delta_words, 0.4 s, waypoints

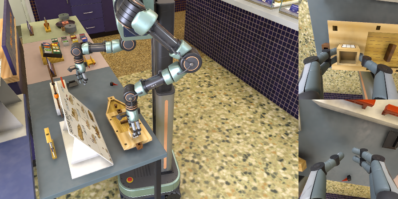R -460 905 1441, 0 100 0, -65 0 76, 19, tips 0 -19 145, 12 17 147, -12 18 147. L -104 928 989, 0 100 -2, -43 2 90, 45, tips 0 31 145, 12 -31 146, -12 -31 146. Base. Camera 1024, -1 59 81, 100 2 0

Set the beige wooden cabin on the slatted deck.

R right 0 tipaway 0 open 1t500500500i500500500m500500500 L right 0 tipaway 0 open 5t500504500i500497500m500497500 B500500500
